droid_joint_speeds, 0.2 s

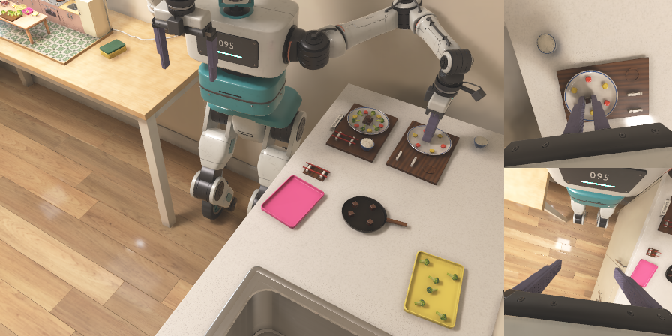R joints 151 3 -114 69 -28 99 -122, 373 4 278, 0 0 -100, 0 100 0, 128. L joints 75 139 -73 106 103 -94 -129, 87 627 31, 0 0 -100, 99 -15 0, 17. Torso joints 289. Base. Camera 1239 559 991, -63 -27 -73, -40 92 0

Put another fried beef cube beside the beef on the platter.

[0.00, 0.00, 0.00, 0.00, 0.00, 0.00, 0.00, 0.00, -0.05, -0.01, 0.15, -0.03, 0.06, -0.10, 0.01, 0.78, 0.000, 0.000, 0.000, 0.00]
